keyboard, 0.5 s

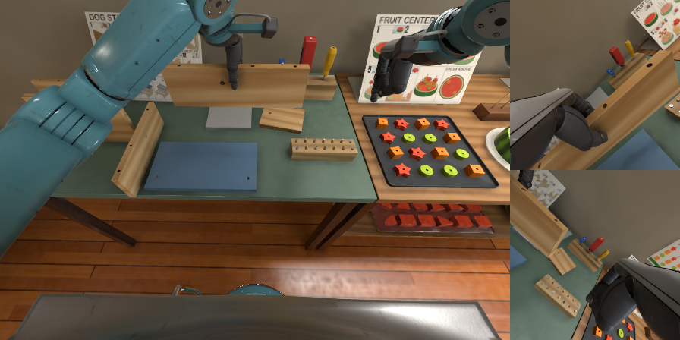R 246 265 358, 0 100 0, 2 0 100, 0, tips 21 44 80, 18 46 124, 6 44 75. L -46 274 432, 0 100 0, -2 0 -100, 13, tips 15 -31 125, 22 -59 125, 4 -59 126. Base. Camera 1367, 0 83 56, 100 0 0

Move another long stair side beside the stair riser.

L> x13 B 48 151 0.0
